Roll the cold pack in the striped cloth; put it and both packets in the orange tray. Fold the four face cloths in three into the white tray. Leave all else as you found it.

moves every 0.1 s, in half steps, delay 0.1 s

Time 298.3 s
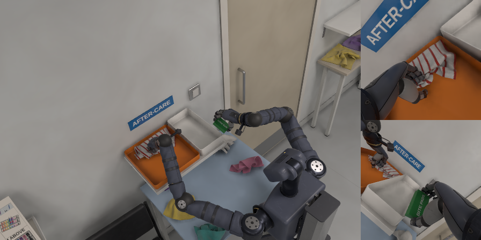C545 R516827552464588529431453555074t515503625i521591626m504593625r487592622l473589609e603838570 L428854539497600504563505423027t515474624i521432625m504432625r488431621l472430609e461856457

hold
L500502502498500498500t500499500r500504500l500504500
Lt500495499i500502500m500501500r500506500l500505500
Lt501490498i500504499m500502499l500505500
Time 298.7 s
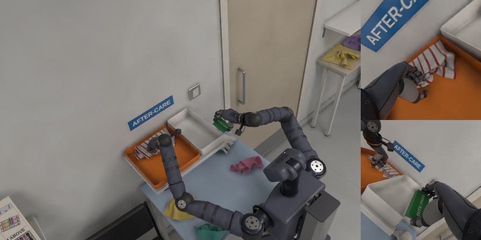C545 R516827552464588529431453555074t515503625i521591626m504592625r487592622l473589609e603838570 L428854539497600504563505423026t515474624i521432625m504432625r488433622l472432609e461856457

Lt500493498
Lt499501501i500502500m500502500r500502500l500502500
L500502500t499502502i500502501m500503501r500504500l500503500
L500502500502500502500t500501502l500503500
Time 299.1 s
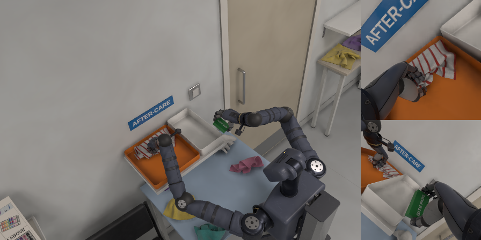C545 R516827553464588529431453555074t515503625i521591626m504592625r487592622l473589609e603838570 L428854539497600504563504423018t515468624i521435625m504435625r488437622l472436609e461856457

Lt500497500i500504500m500504500r500505500l500504500
L500502498502500502500t500495500i500505500m500505500l500503500
Lt500495500i500505500m500505500r500505500l500505500
L498504500504500502500t500494500i500506500m500505500r500505500l500505500
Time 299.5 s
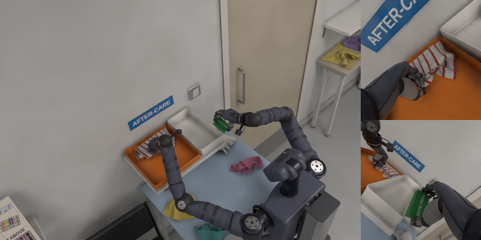C545 R516827553464588529431453555074t515503625i521591626m504592625r487592622l473589609e603838570 L428854539496600505563507423012t515467625i521439626m504440625r488442622l472440609e461856457

Lt500493500i500506500m500505500r500505500l500505500
L498504500t500493499i500507499m500505500r500506500l500505500
Lt500492499i500507499m500505500r500506500l500505500
Rt502527498 Lt500492499i500507499m500506500r500505499l501505500
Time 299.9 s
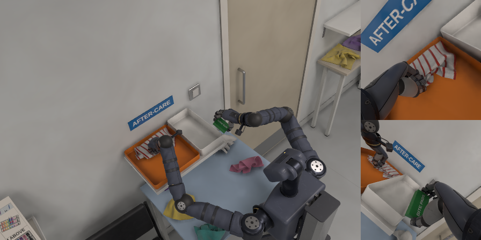C545 R516827553464588529431453555074t515503625i521591626m504592625r487592622l473589609e603838570 L428854539495600507563508423001t515461625i521445626m504445626r488449622l472447609e461857456

L500504500500500500500i500506499m500506499
Lt500496499m500503499
Lt501491497i499505498m501504498r500501500
Lt501486495i499507497m501505497
Lt501483494i499508497m501506497
